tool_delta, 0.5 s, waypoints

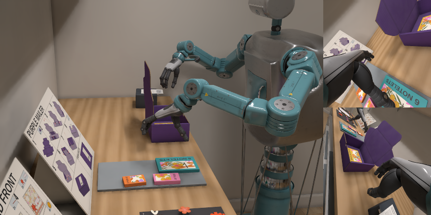R 47 484 1764, -14 98 -16, -62 -21 -75, 46, tips 15 16 124, 21 77 126, 4 77 125. L 23 521 1214, -2 100 1, 95 2 -32, 96, tips 15 29 113, 21 -123 113, 4 -123 114. Base. Camera 627, 1 32 95, 100 -2 0

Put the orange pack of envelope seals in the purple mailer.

Rt500500500i500501500m501499500 L324453527500498434500t500500500i500499500m500499500 B500500500
